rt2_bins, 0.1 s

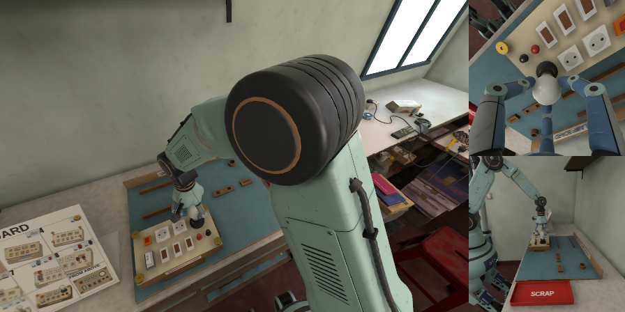R 402 194 151, 0 0 -100, 88 47 0, 42, tips 0 -29 146, 25 14 146, -25 15 146. Base. Camera 50 180 732, 67 -26 -70, -36 -93 0

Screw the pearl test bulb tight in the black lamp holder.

0 128 128 128 128 128 85 205 128 128 128 128 128 128 128 128 128 128 128 128
